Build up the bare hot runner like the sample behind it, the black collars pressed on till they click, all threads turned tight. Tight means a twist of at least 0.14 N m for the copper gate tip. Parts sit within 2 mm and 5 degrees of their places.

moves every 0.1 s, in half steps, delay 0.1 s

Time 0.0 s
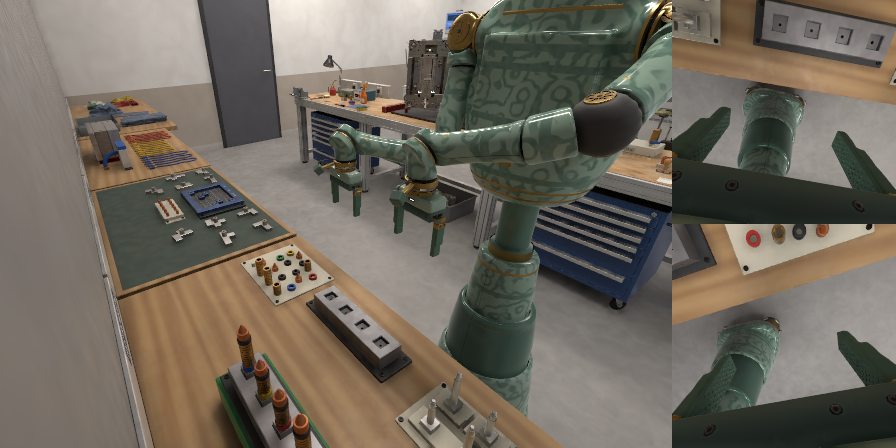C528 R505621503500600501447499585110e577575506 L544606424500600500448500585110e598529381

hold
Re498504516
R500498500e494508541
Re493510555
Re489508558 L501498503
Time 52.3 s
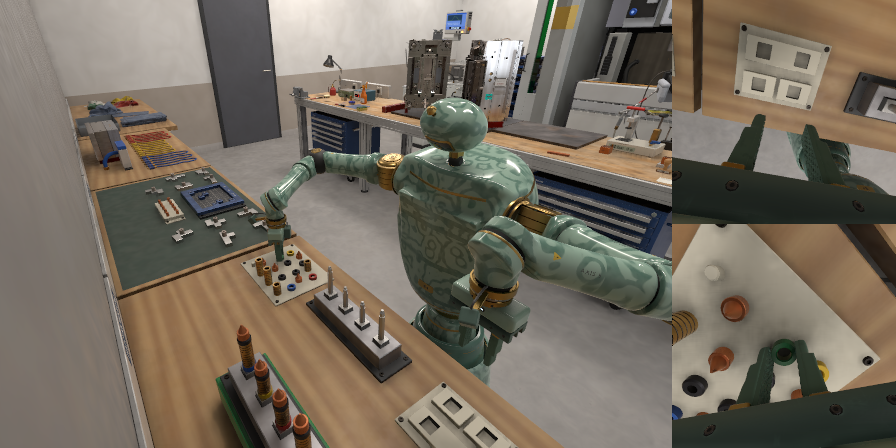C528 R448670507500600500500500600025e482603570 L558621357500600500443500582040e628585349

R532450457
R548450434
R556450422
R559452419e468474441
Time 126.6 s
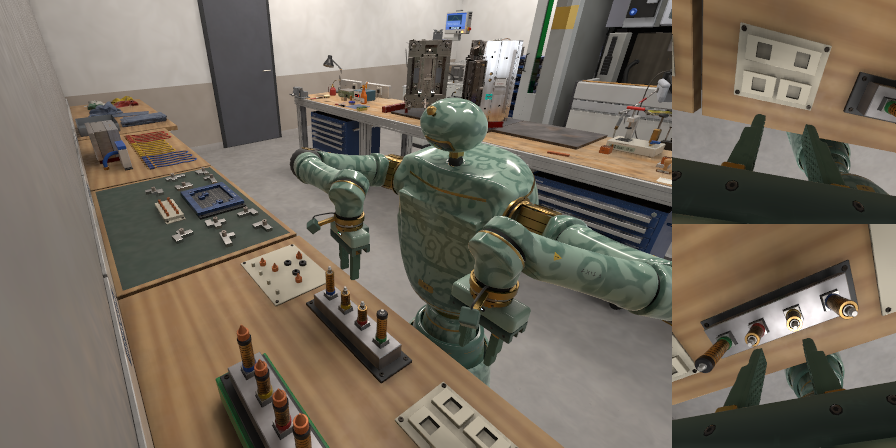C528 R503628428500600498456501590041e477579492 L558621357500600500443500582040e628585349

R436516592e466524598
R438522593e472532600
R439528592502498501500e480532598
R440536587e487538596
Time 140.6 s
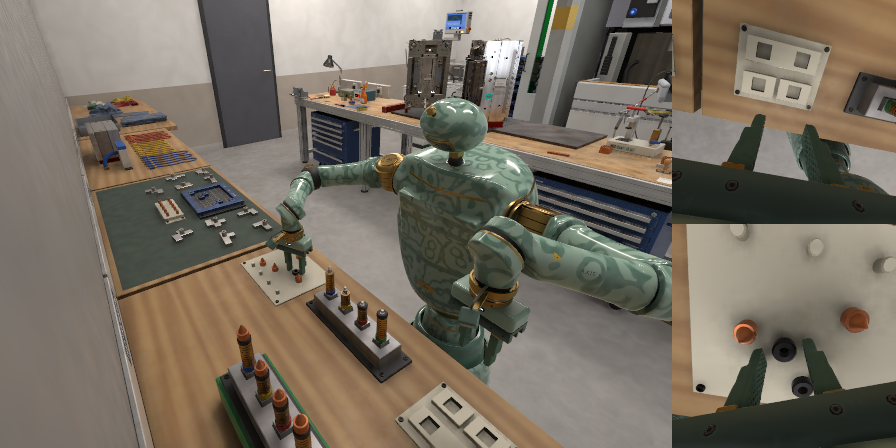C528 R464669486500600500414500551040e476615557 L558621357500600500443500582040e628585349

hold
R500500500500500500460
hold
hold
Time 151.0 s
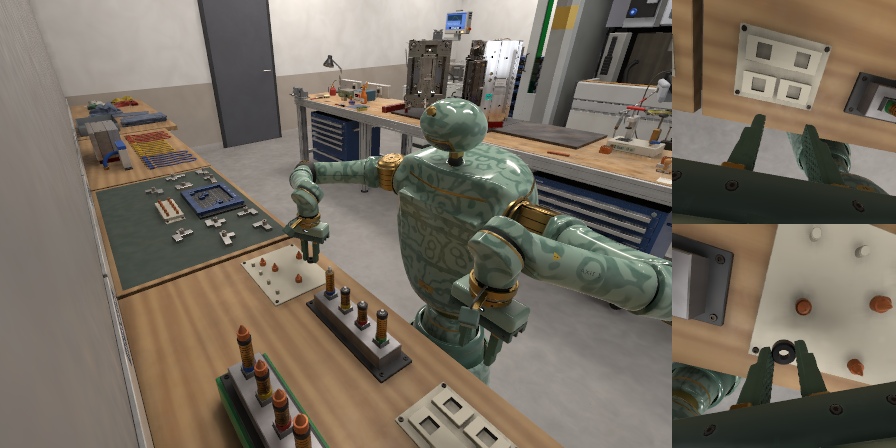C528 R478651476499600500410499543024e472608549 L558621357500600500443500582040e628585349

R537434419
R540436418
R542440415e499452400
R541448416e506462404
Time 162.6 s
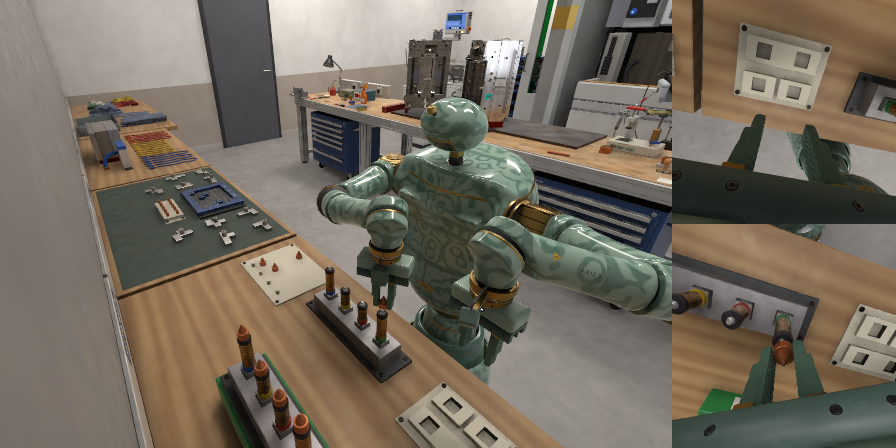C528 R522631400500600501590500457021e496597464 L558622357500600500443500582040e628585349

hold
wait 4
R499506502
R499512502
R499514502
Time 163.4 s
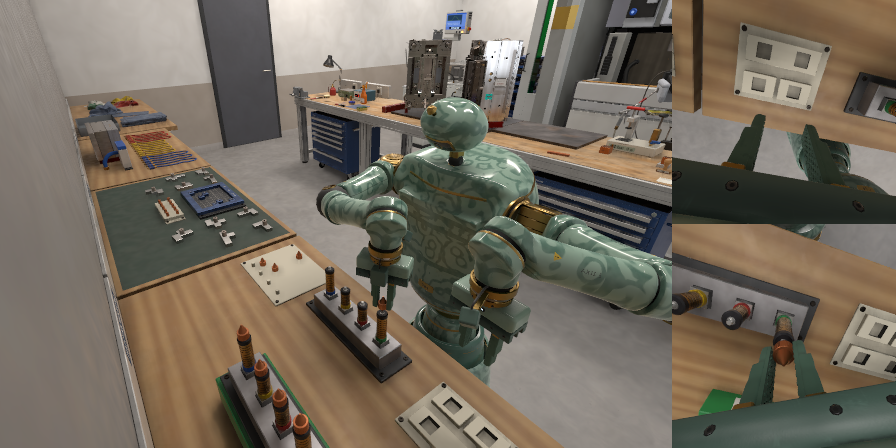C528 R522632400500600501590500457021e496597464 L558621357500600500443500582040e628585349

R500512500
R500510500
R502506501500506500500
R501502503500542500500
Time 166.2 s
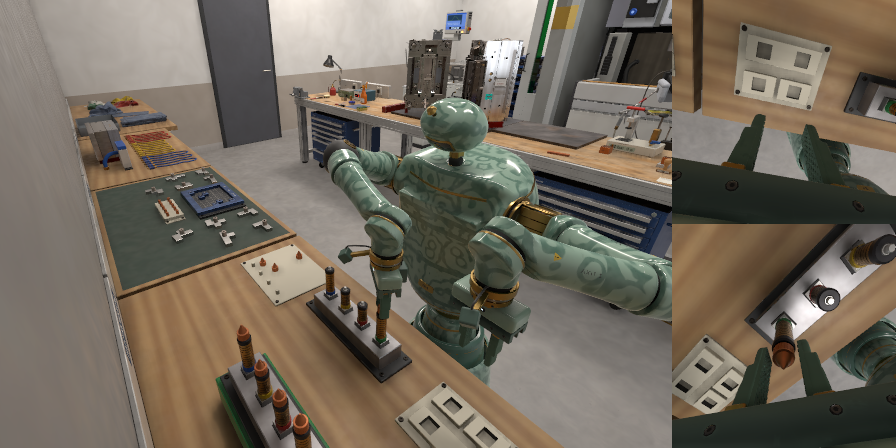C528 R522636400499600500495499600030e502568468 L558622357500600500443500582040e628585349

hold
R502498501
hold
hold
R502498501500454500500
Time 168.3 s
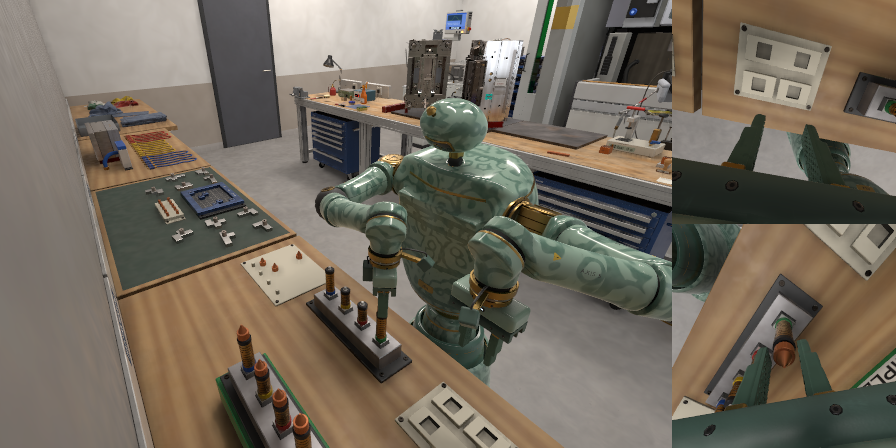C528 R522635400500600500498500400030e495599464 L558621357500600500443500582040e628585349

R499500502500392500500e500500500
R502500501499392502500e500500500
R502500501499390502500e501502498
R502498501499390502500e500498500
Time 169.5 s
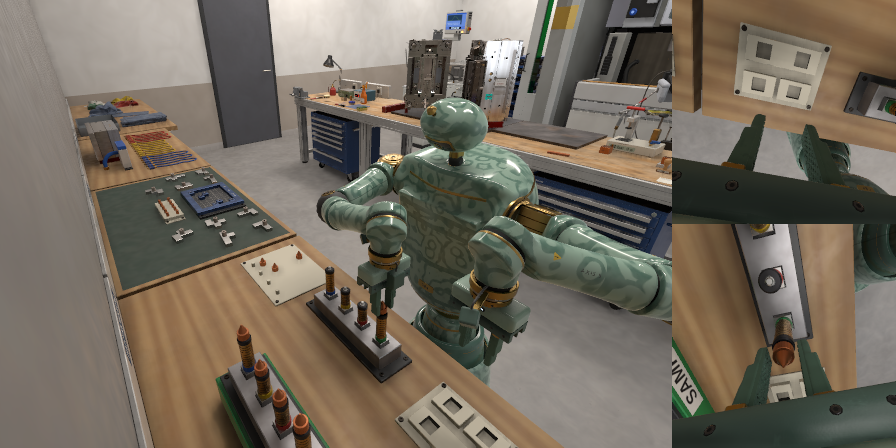C528 R522635400500600500580500559030e496601464 L558621357500600500443500582040e628585349

R499498502500500500471
hold
hold
hold
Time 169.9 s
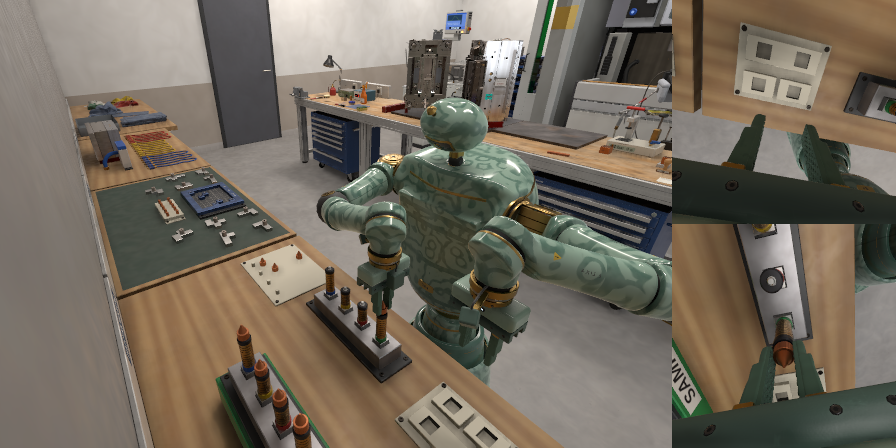C528 R522635400500600500580500560021e496601464 L558621357500600500443500582040e628585349

R502500501500508500500
R502500501500546500500
R502500501500588500500
R502500501500608500500
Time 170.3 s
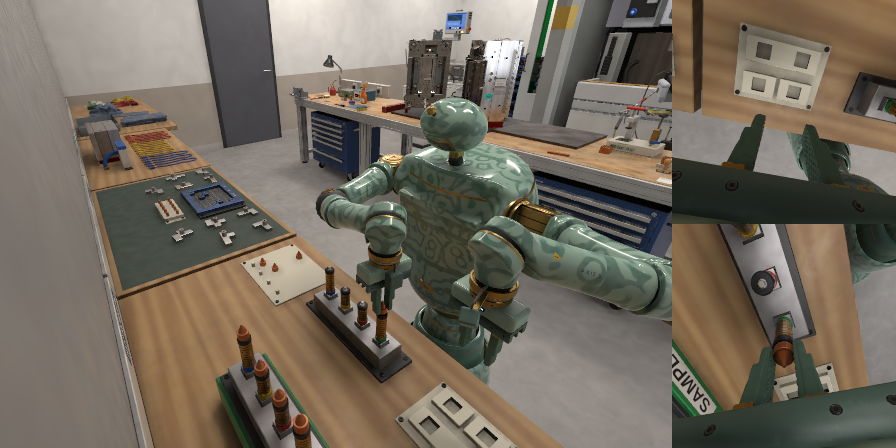C528 R522635400500600500592500539021e496600464 L558621357500600500443500582040e628585349

R502500501500612500500
R500500500500612500500
R500500500501610498500
R500500500498610499500
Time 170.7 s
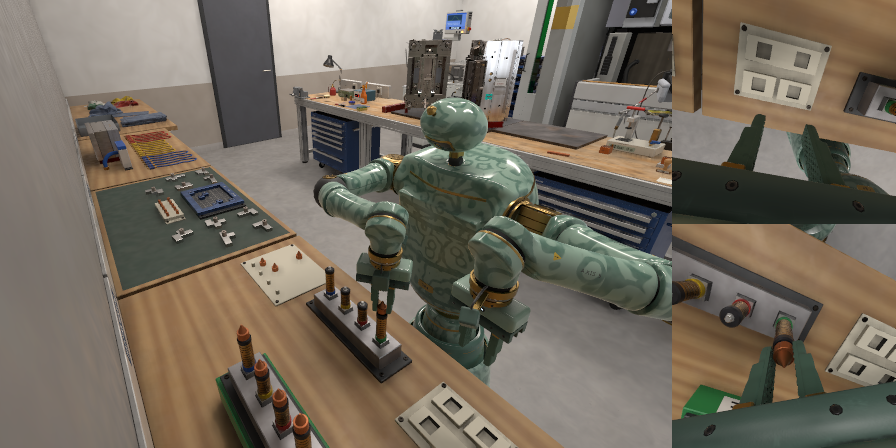C528 R522635400500600500591500458021e495591466 L558621357500600500443500582040e628585349

R502502501500610500500
R502502501500612500500
R500502500500612500500
R500502500500610500500
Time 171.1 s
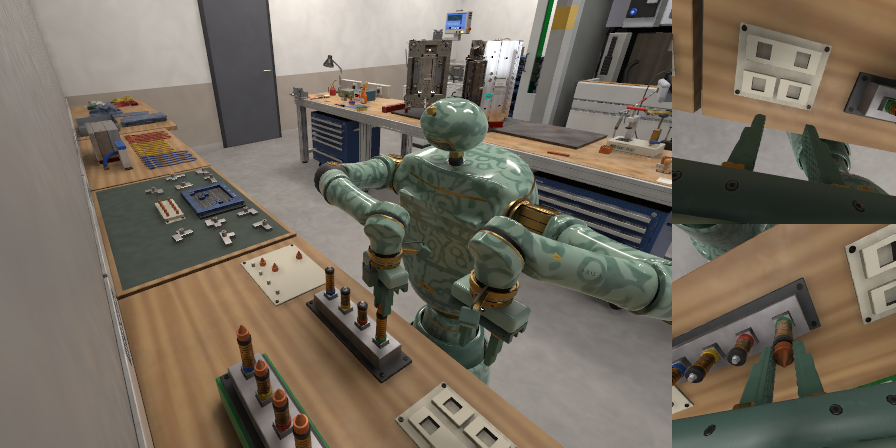C528 R522635400500600500520500402021e496580467 L558621357500600500443500582040e628585349

R500502500500610500500
R500502500500612500500e518456505
R499502502498610499500
R499502502500610500500e512474504
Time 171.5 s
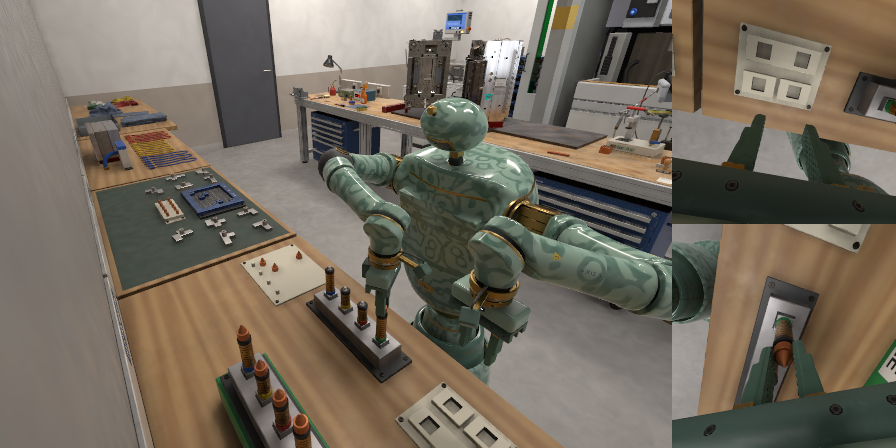C528 R522635400500600500450500413021e498573468 L558621357500600500443500582040e628585349

R499502502500612500500e502496501
R500502500500612500500e498504499
R500502500500610500500e499502502
R502502501500610500500e499502502
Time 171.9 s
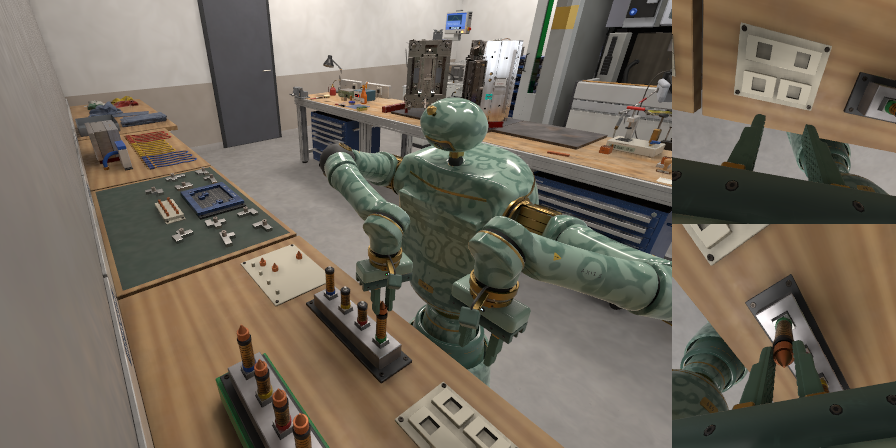C528 R522635400500600500402500479021e500570468 L558621357500600500443500582040e628585349

R499502502500612500500e499500502 L500500500
R499504502500610500500e499500502
R502504501500610500500e502498501
R502504501500612500500e499502502
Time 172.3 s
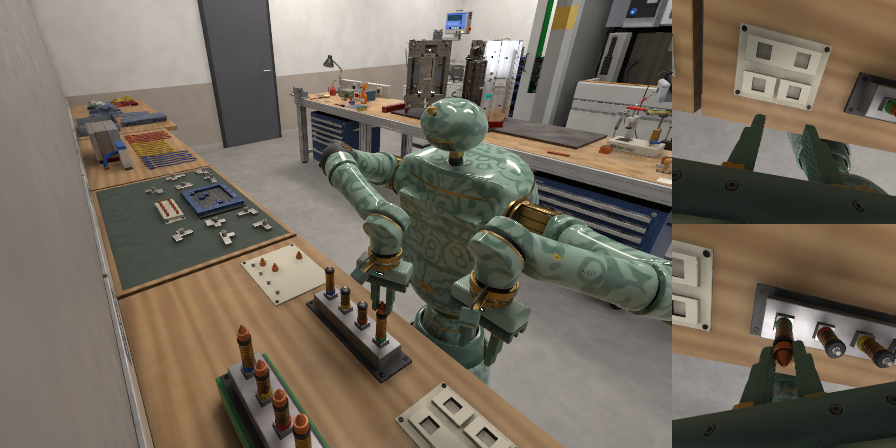C528 R522635400500600500418500558021e500570468 L558621357500600500443500582040e628585349

R500504500500612500500e496506502
R500504500500610500500e496506502
R502504501500610500500
R502504501500610500500
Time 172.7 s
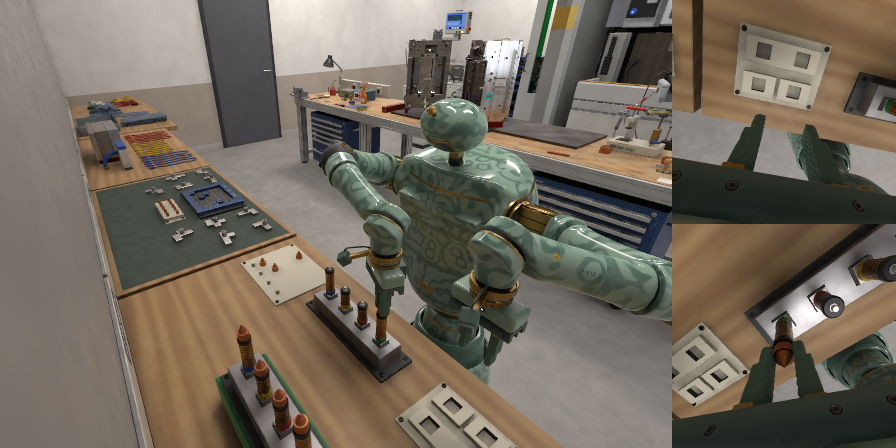C528 R522635400500600500488500599021e500570468 L558621357500600500443500582040e628585349

R502504501500604500510
R499504502500566500509
hold
R502498501499502502500
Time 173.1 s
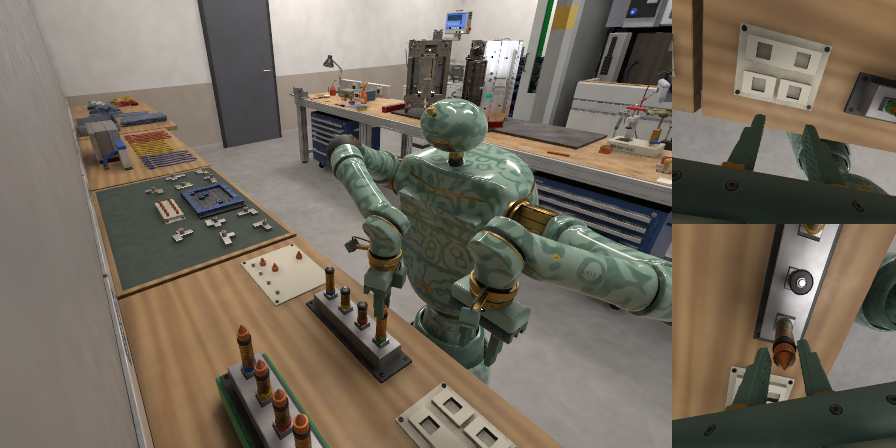C528 R522636400500600501547499588030e504564468 L558622357500600500443500582040e628585349

hold
hold
hold
hold
R502498501500454500500
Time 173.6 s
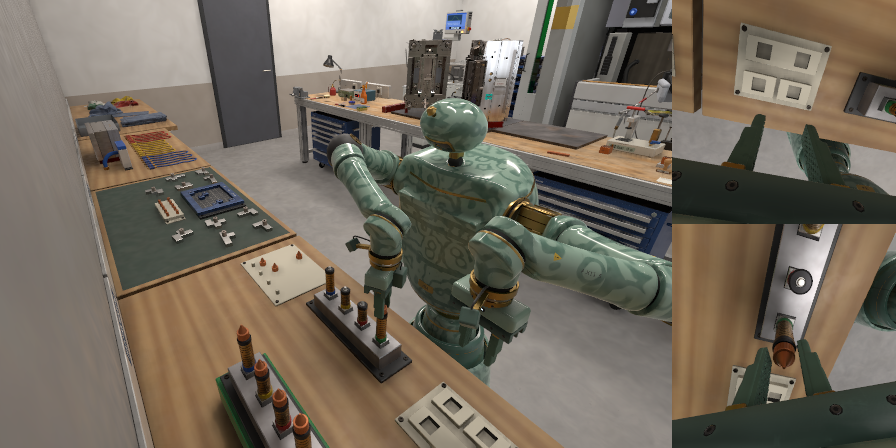C528 R522635400500600500546500589030e504564468 L558621357500600500443500582040e628585349

R502498501500408500500
R499500502500392500500
R499500502500392500500
R500498500500390500500
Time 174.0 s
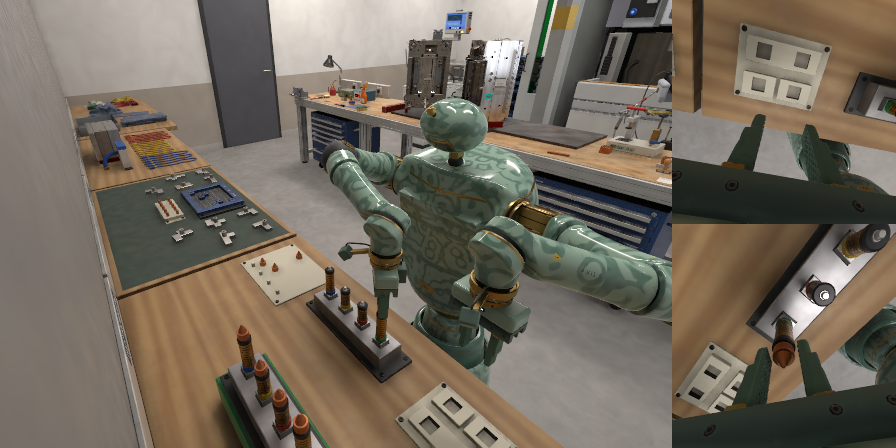C528 R522635400500600500495500600030e500569468 L558621357500600500443500582040e628585349

R502498501500390500500
R502500501500390500500
R502500501500390500500
R500500500501392503500
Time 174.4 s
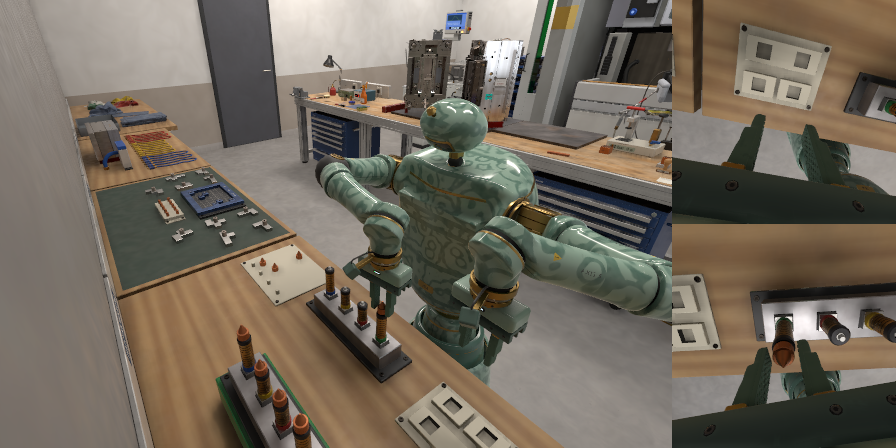C528 R522635400500600500423500564030e496578467 L558621357500600500443500582040e628585349

R500498500501392503500
R502498501500390500500
R502500501500390500500e496548495
R502500501500390500500
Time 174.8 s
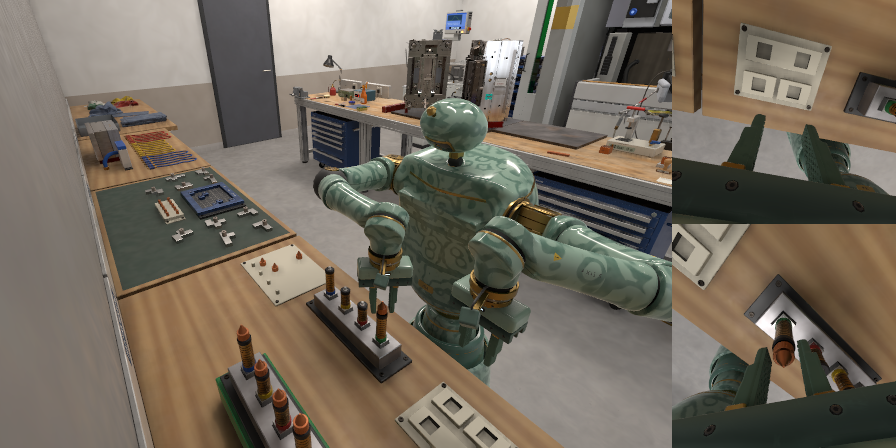C528 R522635400500600500401500488030e494587466 L558621357500600500443500582040e628585349

R502498501499390502500
R502500501499390502500
R500500500499390502500e507540490
R500500500502392501500
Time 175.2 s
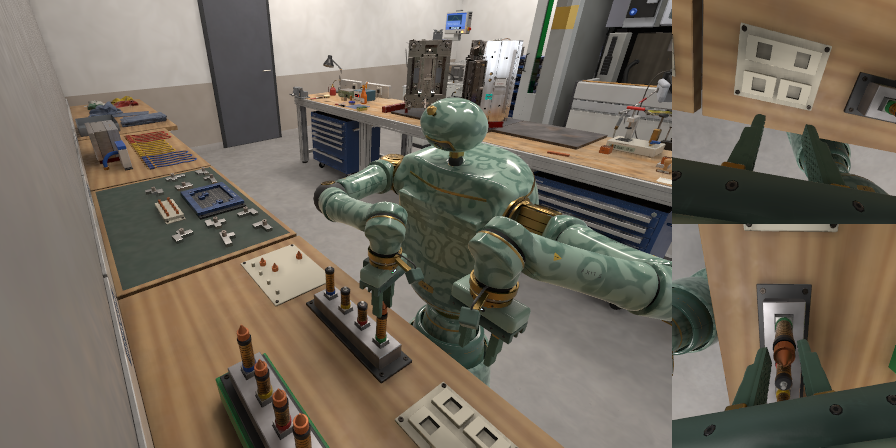C528 R522635400500600500442500419030e495596465 L558621357500600500443500582040e628585349

R499498502502392501500e506518495
R502498501499390502500e503508499
R502498501499390502500e502506501
R502500501500390500500e500500500
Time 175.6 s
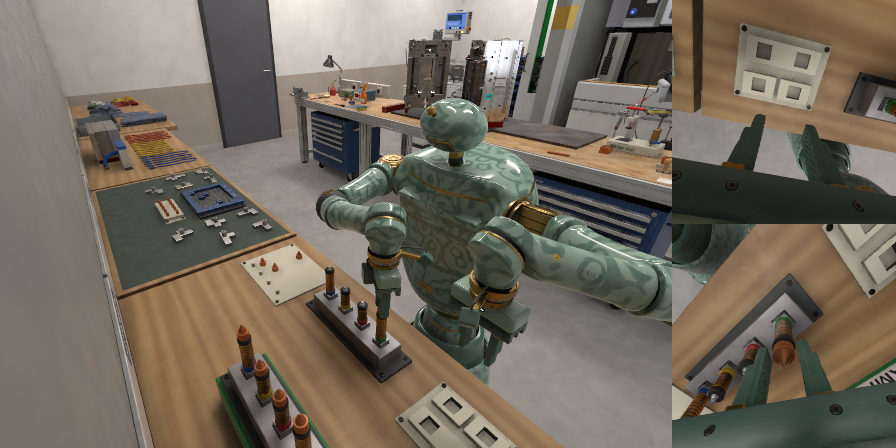C528 R522635400500600500520500402030e496601464 L558621357500600500443500582040e628585349

R502500501500390500500e497494501
R499498502499390502500e499500502
R499498502499390502500e500500500
R502500501500390500500e500498500
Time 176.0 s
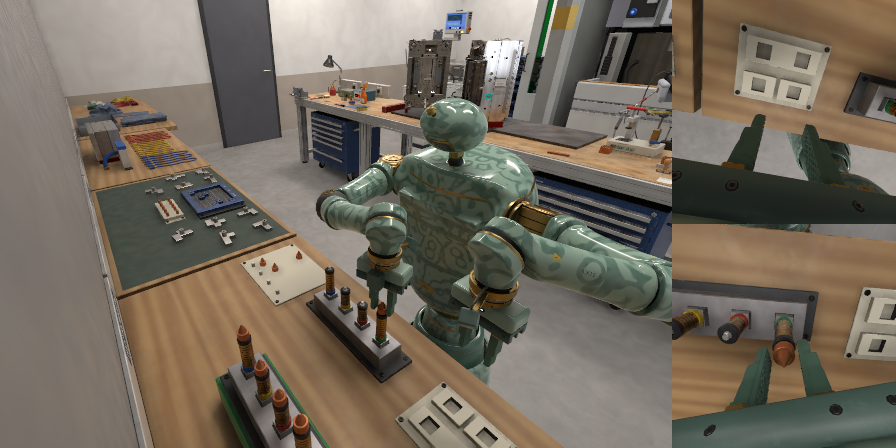C528 R522635400500600500585500448030e496601464 L558622357500600500443500582040e628585349

R502500501500390500500e500502500
R500498500500390500500e500502500
R502498501500398500500e500502500
R502498501500436500500
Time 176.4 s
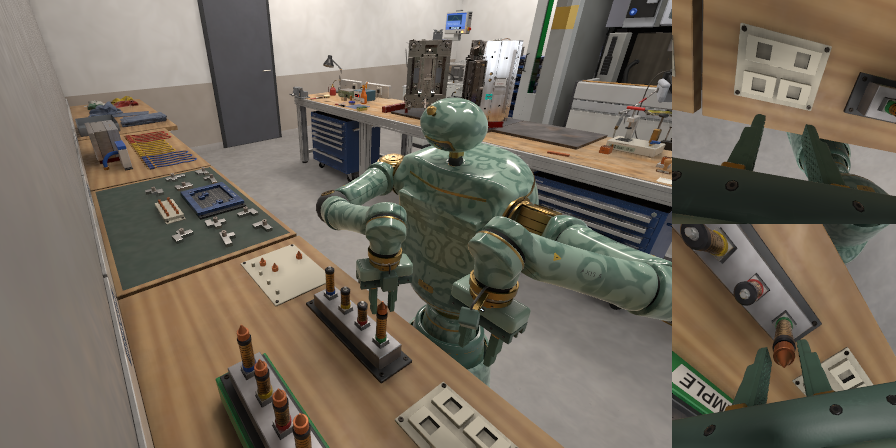C528 R522635400500600500596500527030e496601464 L558622357500600500443500582040e628585349

R500500500500476500500
hold
R502500501500502500471
R502498501
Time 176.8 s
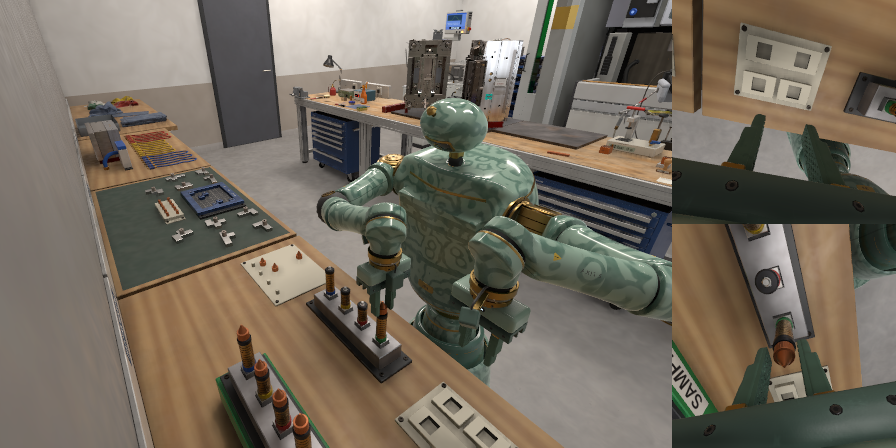C528 R522635400500600500584500554030e496601464 L558621357500600500443500582040e628585349

hold
hold
R499498502500508500500
R501498503500546500500
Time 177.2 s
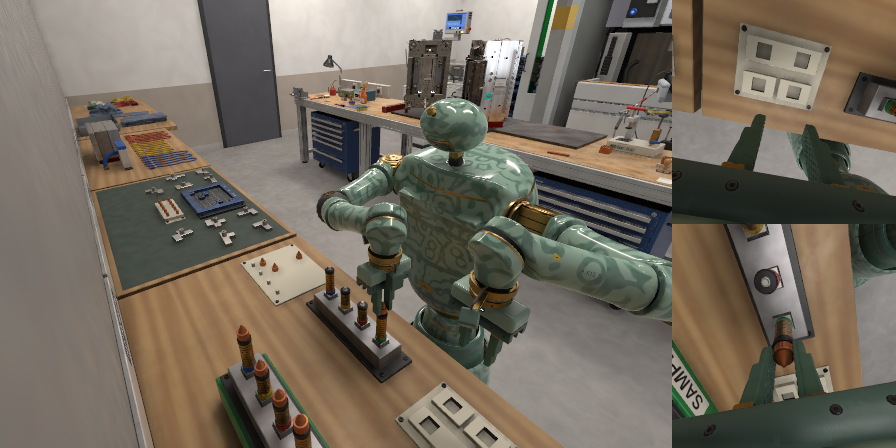C528 R522635400500600500585500553021e496601464 L558621357500600500443500582040e628585349

R502498501500586500500
R502498501500606500500
R500500500500612500500
R499500502500612500500
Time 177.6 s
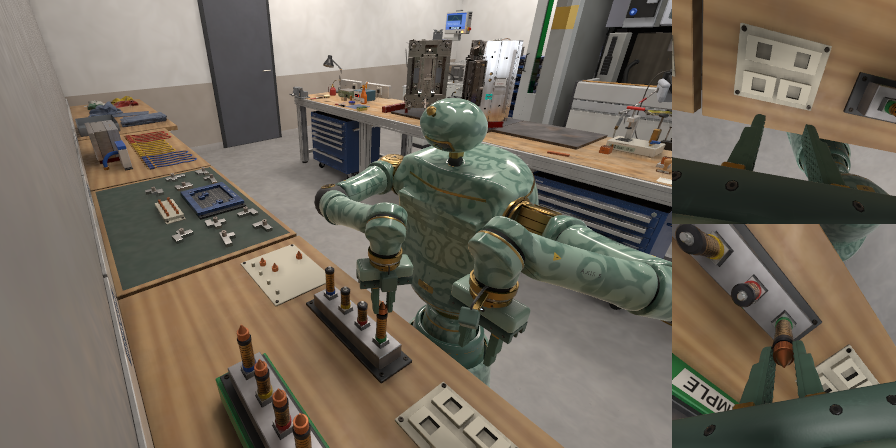C528 R522635400500600500600500502021e495596465 L558621357500600500443500582040e628585349

R499500502500612500500
R502500501500610500500
R502500501500610500500
R502500501500610500500
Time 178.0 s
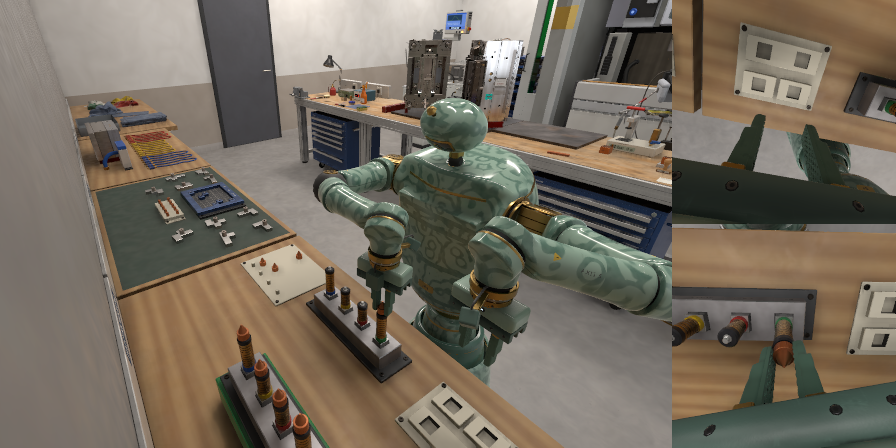C528 R522635400500600500568500427021e495586466 L558622357500600500443500582040e628585349

R500500500500612500500
R500500500500612500500
R500500500500610500500
R500502500498610499500
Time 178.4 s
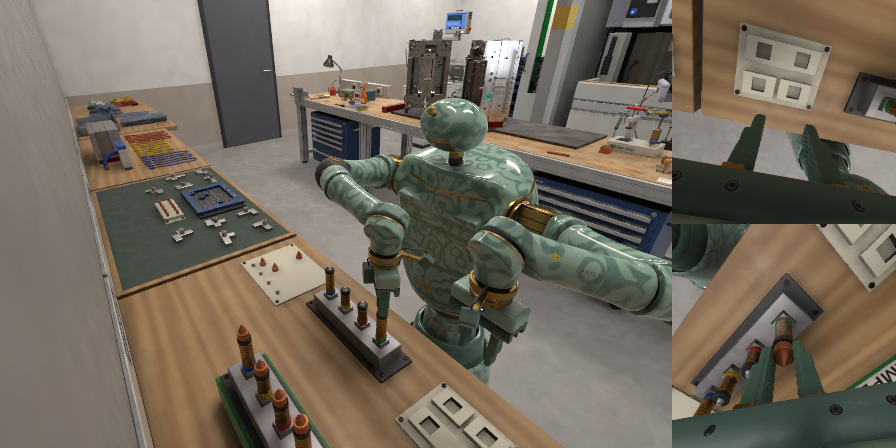C528 R522635400500600500492500400021e497578467 L558621357500600500443500582040e628585349

R499502502498612499500
R499502502500612500500
R500502500500610500500e507488500
R500502500500610500500e498504499
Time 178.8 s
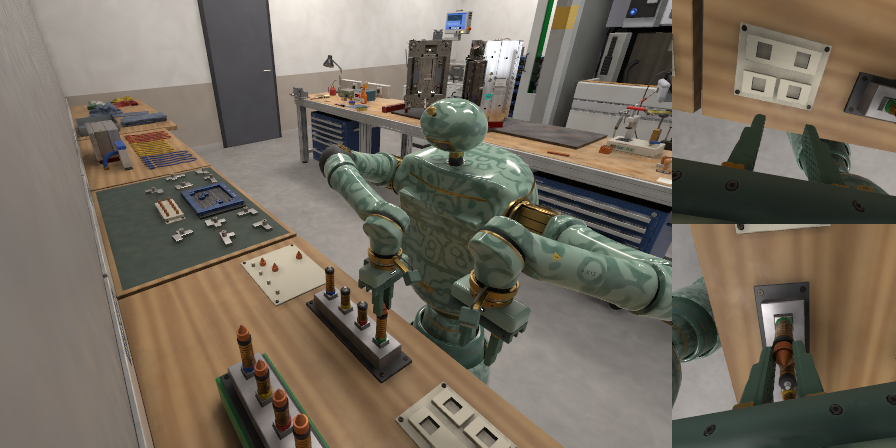C528 R522635400500600500421500439021e500570468 L558621357500600500443500582040e628585349

R499502502500612500500e498504499
R500502500500610500500e501498503
R500502500500610500500e502498501
R499502502500612500500e497504501
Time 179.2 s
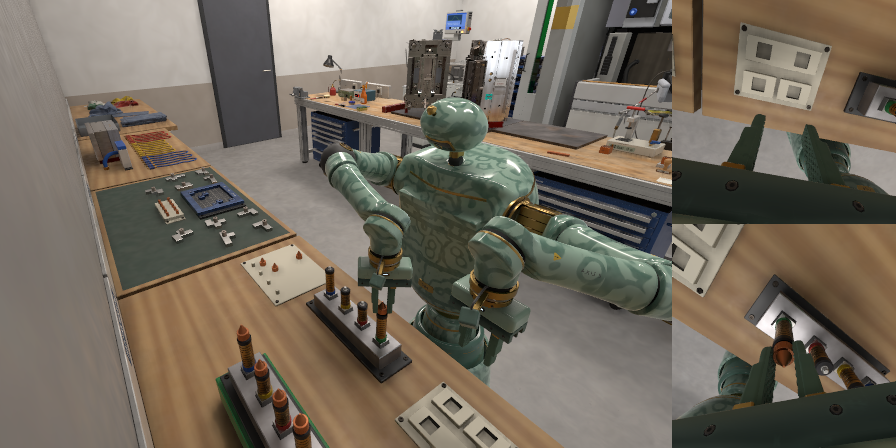C528 R522635400500600500401500517021e500570468 L558621357500600500443500582040e628585349

R499502502500612500500e496504502
R500502500500610500500e498504499
R500502500500610500500e496506502
R499502502500612500500
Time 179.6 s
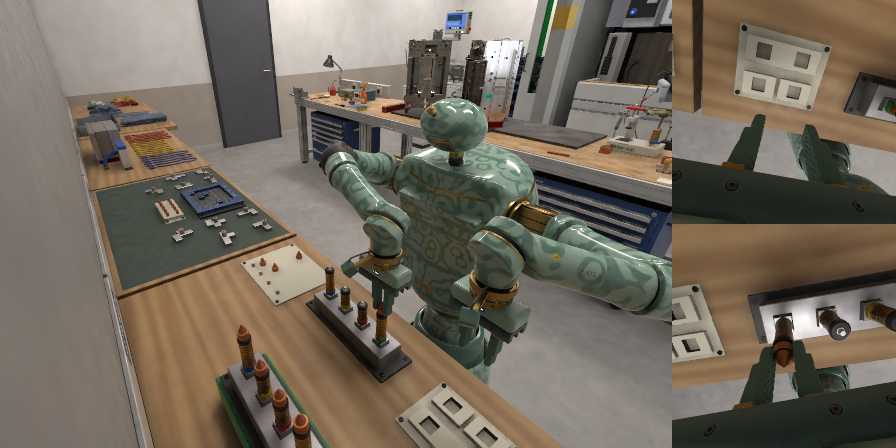C528 R522635400500600501446500584021e500570468 L558621357500600500443500582040e628585349

R499502502500612500500
R500504500499610502500
R501504503499604502510
R499504502500566500509
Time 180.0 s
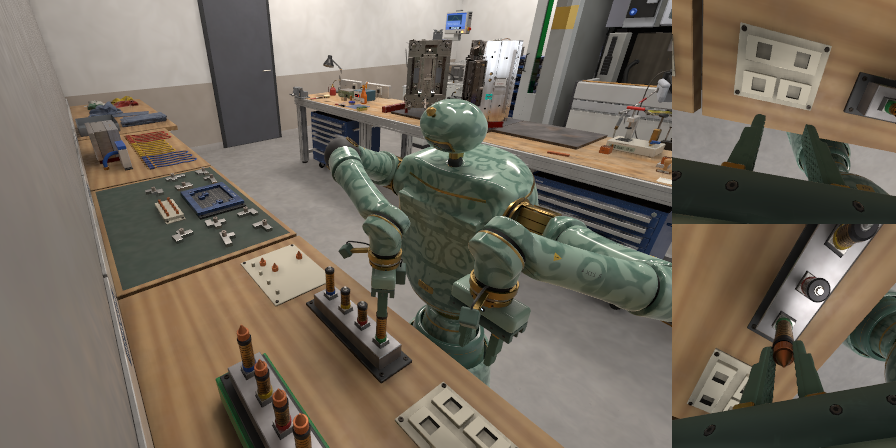C528 R522635400500600500526500597021e504565468 L558621357500600500443500582040e628586349

hold
hold
R502496501499500502500
hold
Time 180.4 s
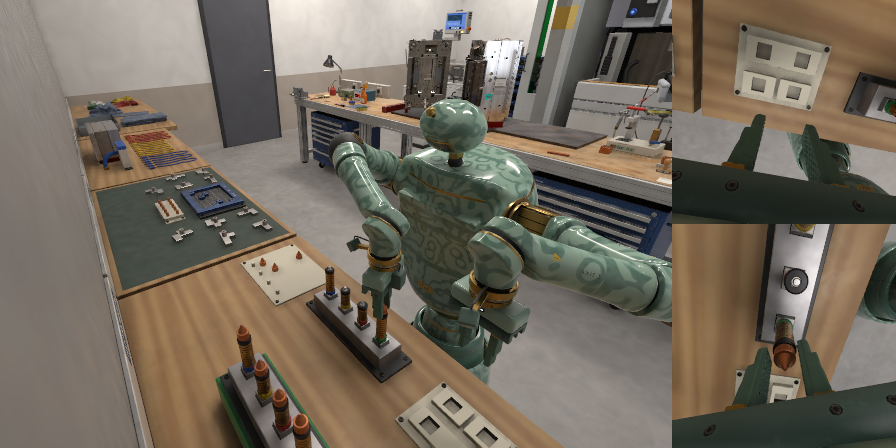C528 R522636400500600501553499585030e506563468 L558621357500600500443500582040e628586349

hold
hold
hold
R502500501500454500500
R502500501500406500500
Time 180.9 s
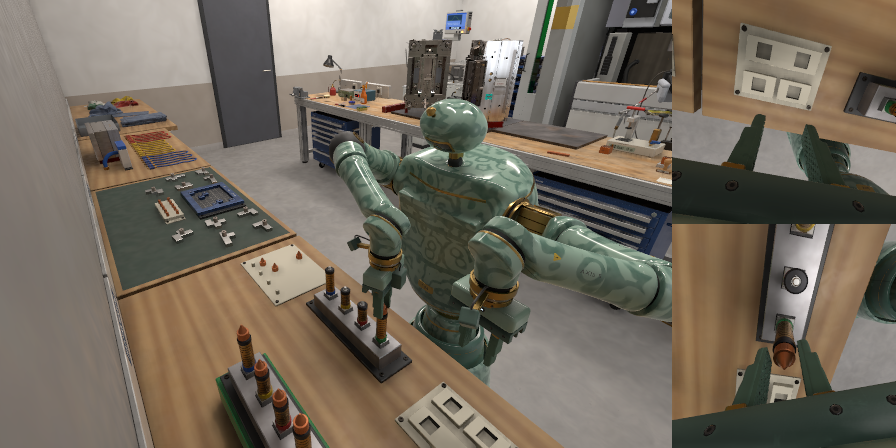C528 R522636400500600500550500587030e506562468 L558621357500600500443500582040e628586349

R499498502500390500500
R500498500500388500500
R502500501500388500500
R502500501500388500500
